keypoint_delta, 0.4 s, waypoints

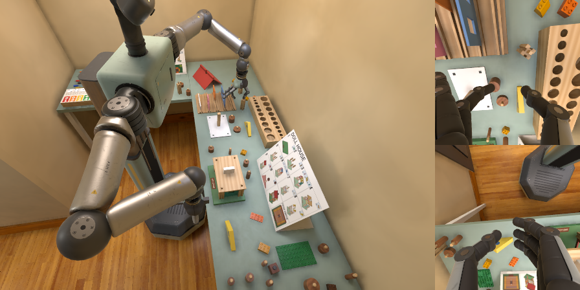R -73 845 318, 0 100 0, -14 0 99, 20, tips 0 -20 145, 23 18 146, 0 18 147, -23 18 146. L 164 875 1129, 1 100 -1, 100 -1 0, 45, tips 0 33 145, 23 -102 130, 0 -30 147, -23 -103 129. Base. Camera 1035, 2 78 63, 100 -2 0

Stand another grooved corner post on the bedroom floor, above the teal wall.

R500500500501500496500500505t500499499i500500500m500501500r500499500 L522514643492501523509501481t500500500i500499499m500500500r500501500 B500500500
